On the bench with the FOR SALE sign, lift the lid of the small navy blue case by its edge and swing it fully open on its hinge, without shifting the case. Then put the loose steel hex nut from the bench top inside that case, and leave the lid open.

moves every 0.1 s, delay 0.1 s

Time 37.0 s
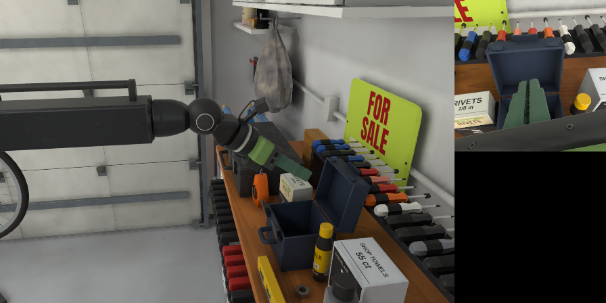C524 R543593418581558511522487403003e464554408

R484540495497500524500
R486537496496500524500
R488534497496500524500
R491531498496500524500
R493527499497500522500
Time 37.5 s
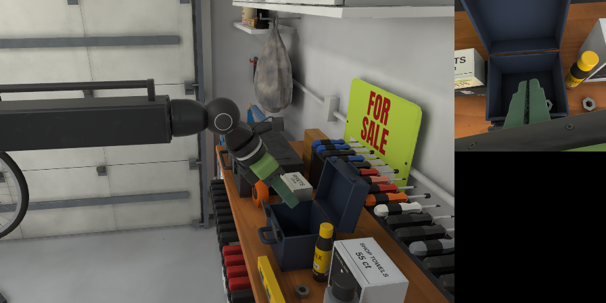C524 R537607416560580508526490404003e473554409

R496518500498500516500
hold
hold
hold
hold
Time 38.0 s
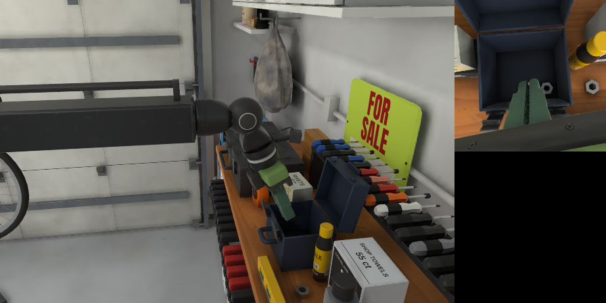C524 R534616416539592505528493404003e483554410

R500500500
R500505500e501504500
R500512500e501512500
R500519500e501519500
R500520500e501520500
R500514500e501514500
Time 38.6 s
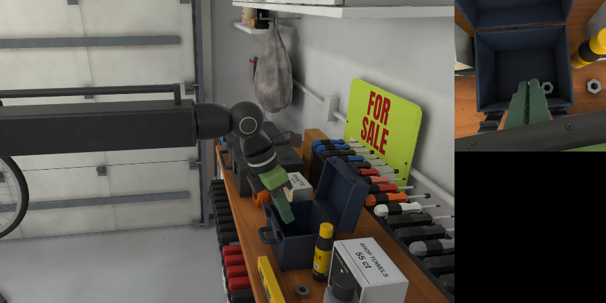C524 R534619416539592505528493404003e484557410

hold
hold
hold
R498500500
R495500500
